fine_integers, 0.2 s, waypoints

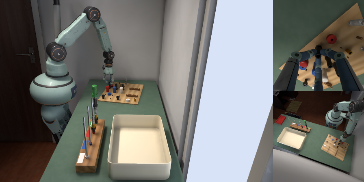R 345 220 66, 1 0 -100, 98 18 1, 12, tips 0 -14 146, 11 7 146, -13 7 146. Base. Camera 528 -1519 776, 3 91 -41, 100 -2 3
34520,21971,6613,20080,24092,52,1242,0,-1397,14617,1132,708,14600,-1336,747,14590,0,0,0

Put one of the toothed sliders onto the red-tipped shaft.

34533,21747,9513,20076,24095,50,0,0,-567,14248,147,57,14007,-276,212,14088,4,-1,0
